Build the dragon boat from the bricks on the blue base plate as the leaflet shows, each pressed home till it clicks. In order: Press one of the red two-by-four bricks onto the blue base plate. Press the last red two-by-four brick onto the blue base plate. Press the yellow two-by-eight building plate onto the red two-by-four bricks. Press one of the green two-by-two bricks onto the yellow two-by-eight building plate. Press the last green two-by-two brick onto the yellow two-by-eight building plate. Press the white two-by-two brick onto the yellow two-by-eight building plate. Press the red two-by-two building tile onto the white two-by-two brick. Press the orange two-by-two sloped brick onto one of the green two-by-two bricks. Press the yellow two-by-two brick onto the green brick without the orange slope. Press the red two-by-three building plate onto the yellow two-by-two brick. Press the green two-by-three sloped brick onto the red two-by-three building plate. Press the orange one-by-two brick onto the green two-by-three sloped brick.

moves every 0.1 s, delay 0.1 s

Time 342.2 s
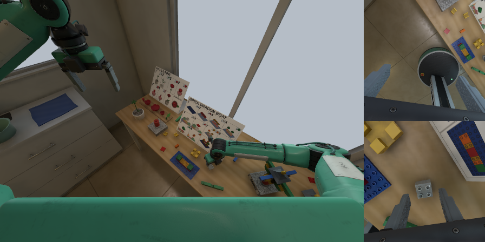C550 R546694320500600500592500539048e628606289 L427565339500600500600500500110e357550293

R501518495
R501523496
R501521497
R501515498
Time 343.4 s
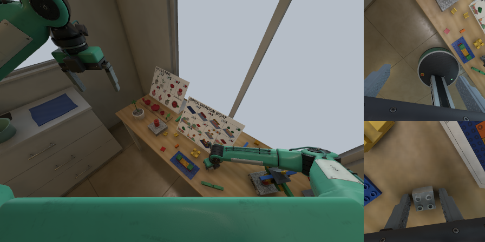C550 R546706318500600500592500538033e625611288 L427565339500600500600500501110e357550293

R500500499500500500490
R500499499500500500490
R500499499500500500490
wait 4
R501491499
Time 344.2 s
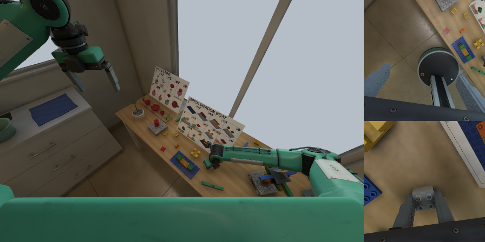C550 R546706318500600500592500538031e625611288 L427565339500600500600500500110e357550293

R500480499
R499466499500496500500e507484507
R494458500500492500500e506480511
R481459501500490500500
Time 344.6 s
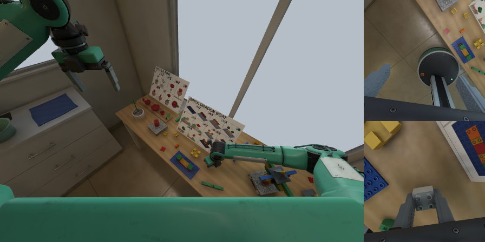C550 R545696318500600500591500542031e627608288 L427565339500600500600500500110e357550293

R465468503500488500500
R453481504500487500500
R448491506500488500500
R446498506500488500500e453510529
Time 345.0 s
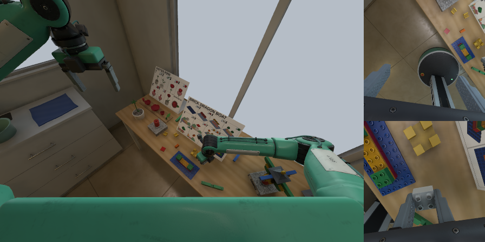C550 R530685320500600500582500557031e621606297 L427565339500600500600500500110e357551293

R446500505500488500500e450508528
R450504504500488500500
R456507504500489500500
R473512502500493500500
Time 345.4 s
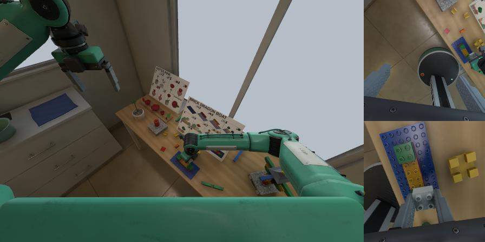C550 R508686322500600500571500570031e601610308 L427565338500600500600500501110e357550293

R490514500
R499510499501499501500
hold
hold
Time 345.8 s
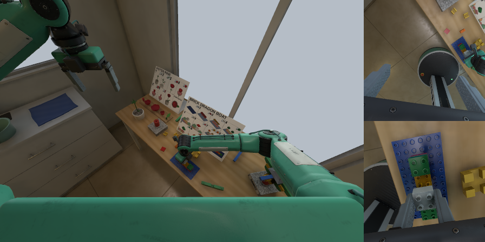C550 R503690323500600500568500574031e593613310 L428565338500600500600500500110e357550293

hold
hold
R501506499
R502513499
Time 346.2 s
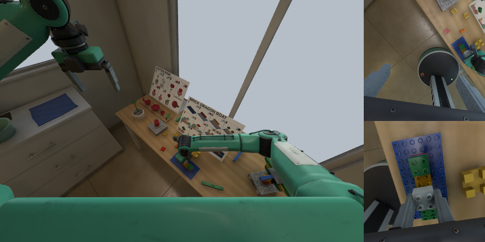C550 R503691323500600500568500574031e593613309 L427565338500600500600500500110e357550293

R502515499
R501513499
R499508500
R499504500
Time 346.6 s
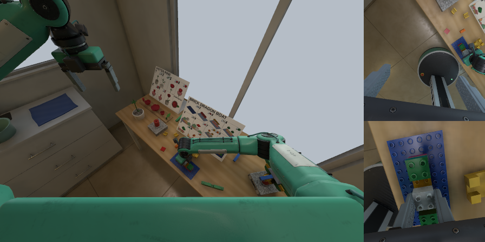C550 R503697323500600500568500574031e592615308 L427565338500600500600500501110e357550293

R501501499
R503501497
R502504498
R501507499
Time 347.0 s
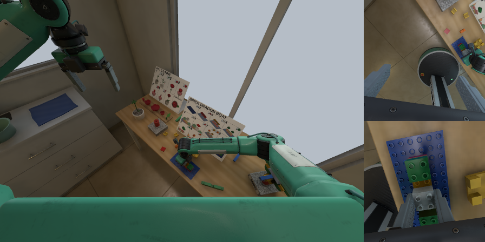C550 R503697323500600501568500574031e592616308 L427565339500600500600500500110e357550293

R500507500
R500507500
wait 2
R500503499
R501501499500500500517
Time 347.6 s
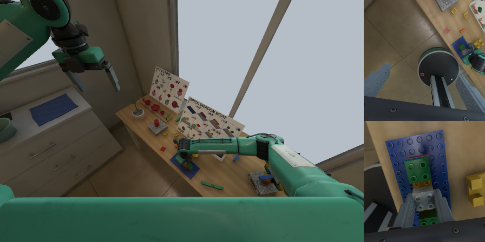C550 R503698323500600500568500574031e591617308 L427565339500600500600500500110e357551294

R500500499
R500499499
hold
hold
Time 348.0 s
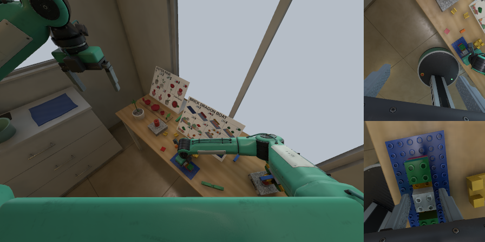C550 R503698323500600500568500574048e591617307 L427565339500600500600500500110e358550293

hold
hold
R501490500e501493504
R499480500e501489507
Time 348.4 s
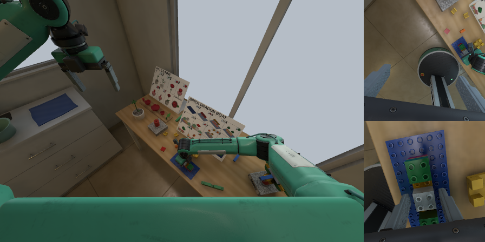C550 R503698323500600500568500574048e591617308 L427565339500600500600500501110e357550293

R492472506500498500500
R483471513500495500500
R470479522500492500500
R462492529499491500500
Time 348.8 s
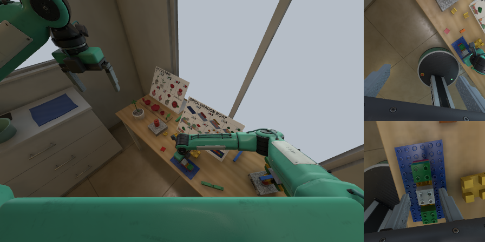C550 R498687327500600500564500577048e585611314 L427566339500600500600500501110e357551293

R457499532499490500500
R457500533500490500500
R457500532501490501500
R459502531501491501500e448493505
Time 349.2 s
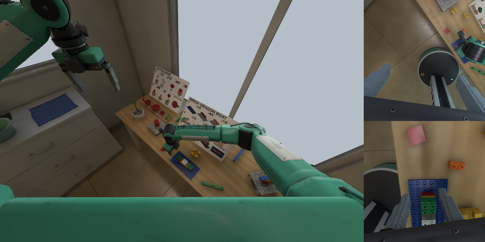C550 R479687341501600499552500585048e565609318 L427566338500600500600500501110e358551293

R463507529501491500500e447494501
R468513525500492500500e449498496
R481517514500494501500e465503493
R494517504501497501500
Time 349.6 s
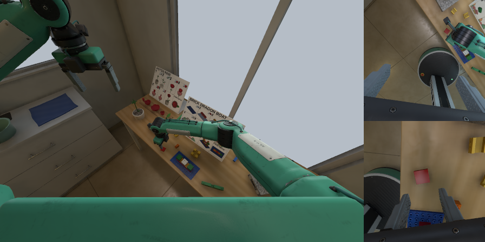C550 R464691353501600499541501591048e546608317 L428565338500600500600500500110e358550293

R502511499
hold
hold
hold
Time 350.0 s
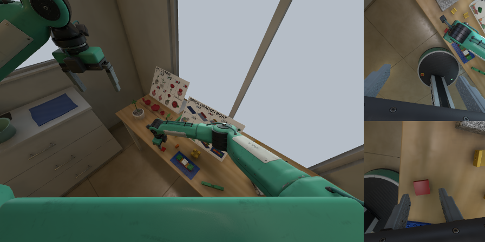C550 R464695353500600500540500592048e545609316 L428566338500600500600500500110e358550293

R501505497500501500500
R501512495500502500500
R502519494500502500500
R502522496500502500500
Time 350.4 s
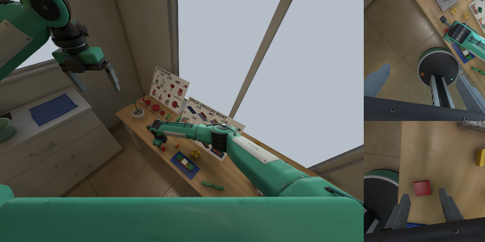C550 R464699352500600500541500591048e544612314 L428566338500600500600500501110e358550293

R502520498
R501514498
R501507499
R501504499
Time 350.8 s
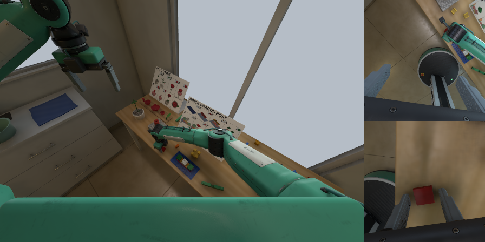C550 R464706351500600499543500590048e541614312 L428566338500600500600500500110e358550293

R501502499
hold
hold
R501500499500500500460
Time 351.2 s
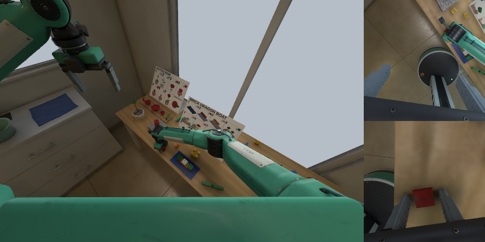C550 R464707352500600500543500590048e540615311 L428566338500600500600500500110e358550293

R501500499500500500460
R501500498500500500460
R501500498500500500490
R501500498500500501490
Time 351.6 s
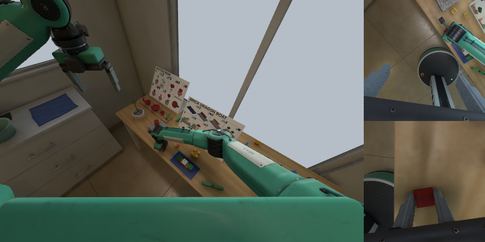C550 R464707352501600500543500590031e540615311 L428566338500600500600500500110e358551293

R501500499500500501490
hold
hold
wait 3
R501492499
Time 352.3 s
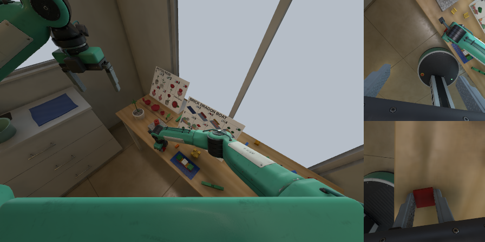C550 R464707352500600500543500590031e540615311 L428566338500600500600500501110e358551293

R501482499
R501469499500502500500e511487512
R503460497500504500500e515484515
R513458491500506500500e527485515
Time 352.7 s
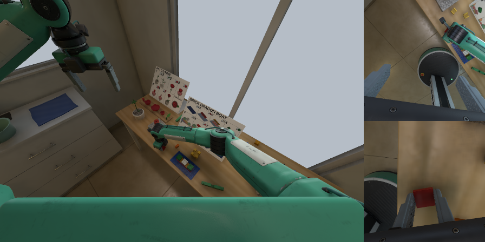C550 R464700351500600500544500590031e544612314 L428566338500600500600500500110e358550293

R524463483500507500500
R534474476500507500500
R540486472499508500500
R542495469499508500500
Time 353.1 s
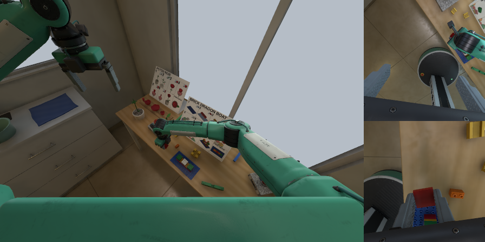C550 R473686345500600501552499586031e560608319 L428566338500600500600500500110e358550293

R543499468499507499500
R543501468499507499500
R542503470500507500500e542503489
R539507471500507500500e538503488
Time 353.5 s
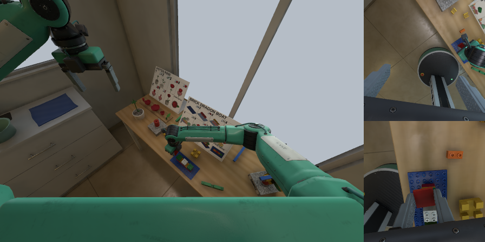C550 R492685331500600500562500578031e585610314 L428566338500600500600500501110e357551293

R533510476500506500500
R520513485499504500500
R507514494
R501510499
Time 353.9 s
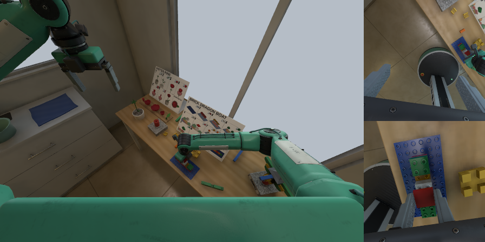C550 R502689323499600500567500574031e593612310 L427565338500600500600500500110e357550293

hold
hold
hold
R501501499501500500500
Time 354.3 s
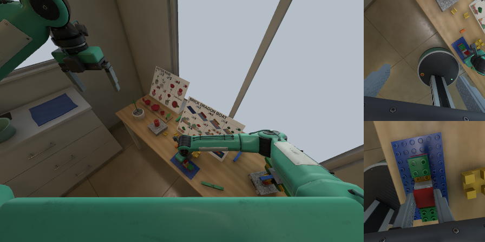C550 R503691323500600499568501574031e593613310 L427565338500600500600500501110e358550293

R501503499
R501504499
R501503499
R500503500
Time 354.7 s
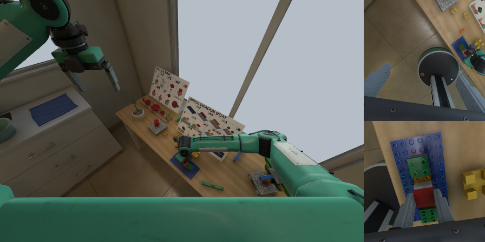C550 R503692323500600500568500574031e593613309 L427565338500600500600500500110e357550293

R499502500
R501501499
R503500498
R503503498
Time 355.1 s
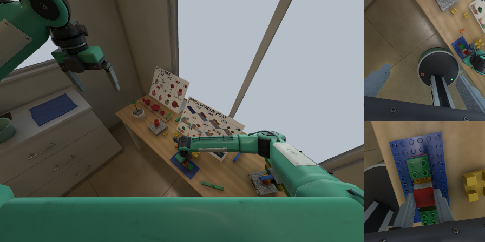C550 R503694323500600500568500574031e592614309 L427565338500600500600500500110e357550293

R501506499
R500507499
R500507499
hold
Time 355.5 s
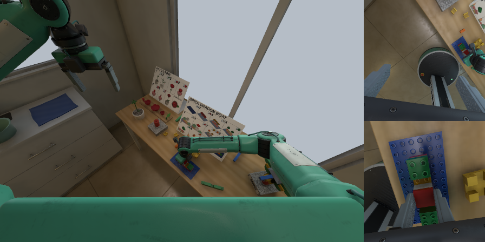C550 R503694323500600500568500574031e592614309 L427565339500600500600500500110e357551294

hold
R501503499
R501500499501500500517
hold
hold
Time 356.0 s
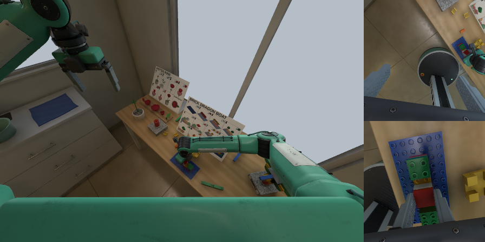C550 R503694323501600500568499574031e592614309 L427566339500600500600500500110e357550293

hold
hold
hold
hold
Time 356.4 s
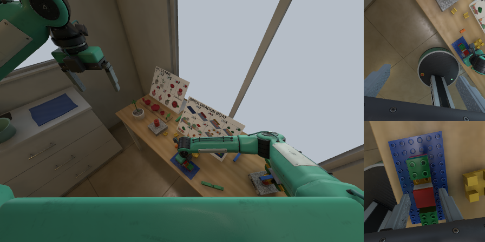C550 R503695323501600501568499574048e592615309 L427565338500600500600500500110e357550293

hold
R500489499
R502480497
R512478487e516489501
R524482473
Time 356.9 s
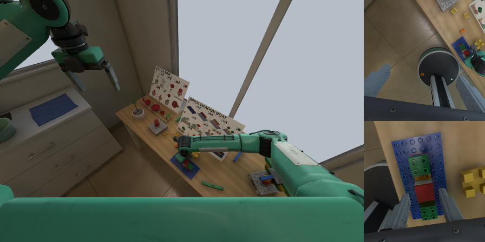C550 R503689322500600501568499574048e593613309 L427565338500600500600500500110e357550293

R532488463
R537496459499499500500
R538500457499498500500
R538500456
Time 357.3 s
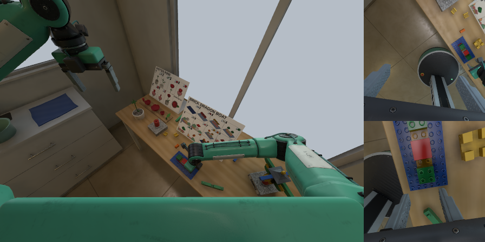C550 R517686307500600501567499574048e606611304 L427565338500600500600500500110e357551293

R537500457500499500500e535494477
R538500457
R539500457500499500500
R538500457
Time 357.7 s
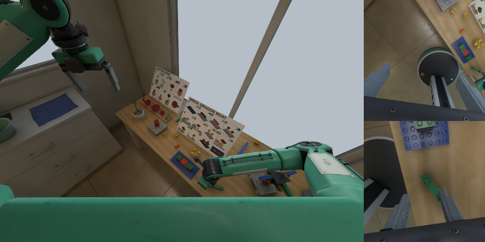C550 R535686286500600501566500575048e626608290 L427566339500600500600500500110e357551293

R538500457500499499500
R537500457e531488469
R538500456500499500500e531483467
R538500457
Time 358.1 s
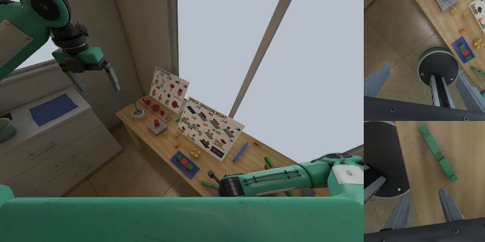C550 R549686271500600501565499576048e636605280 L427565339500600500600500501110e357551294

R537500457499499500500
R537500457
R539500458500499500500
R541500459500499500500
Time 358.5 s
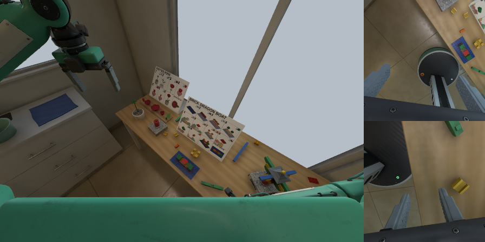C550 R565686253500600500564500577048e649596263 L427565339500600500600500500110e357551294

R543500463500499499500
R546500467500499499500
R549500473500499500500
R552499478500499500500
